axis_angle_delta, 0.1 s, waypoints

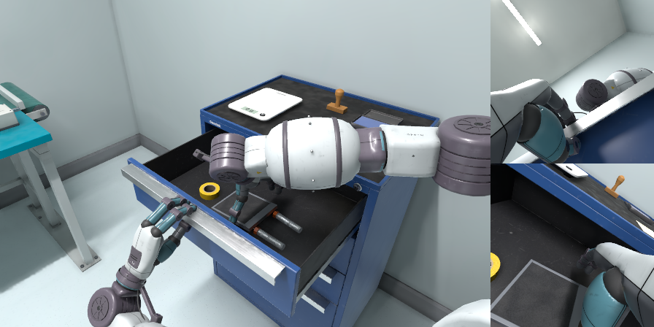R 760 316 731, 3 1 -100, 71 -71 1, 119, tips 21 -28 144, 30 143 145, 6 144 146. L 648 478 805, 71 -70 10, 7 -7 -100, 9, tips 22 -49 152, 30 -77 154, 6 -78 154. Camera 88 379 1327, 82 -5 -57, -6 -100 0

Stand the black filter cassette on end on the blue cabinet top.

right position: 0.0 0.0 -0.6; thumb: 0.1 0.1 0.1; index: 0.0 -0.2 0.2; middle: 0.0 -0.3 0.1
left position: 0.0 0.0 0.0; rotation: 0.67 0.71 0.19 0.6; gripper: 0.0; thumb: 0.3 -1.8 -0.7; index: 0.0 1.3 -0.4; middle: 0.0 0.8 -0.3
